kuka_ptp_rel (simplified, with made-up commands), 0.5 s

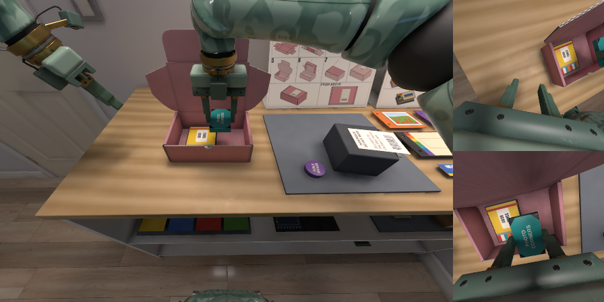R joints 126 6 -95 77 143 -111 107, 549 16 967, 4 0 -100, -1 -100 0, 53. L joints 116 61 -75 100 139 -110 44, 560 285 1005, 21 -31 -93, -57 -81 14, 40. Torso joints 177. Base. Head 0 49. Camera 221 0 1206, 66 0 -75, 0 -100 0

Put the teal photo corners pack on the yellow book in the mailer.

R: PTP_REL {A1 -3.06, A2 -11.43, A3 -0.33, A4 -14.47, A5 -2.06, A6 0.30, A7 -3.16}
R: GRIP(42.7)
L: PTP_REL {A1 -0.03, A2 0.03, A3 0.01, A4 -0.03, A5 0.00, A6 0.02, A7 -0.07}
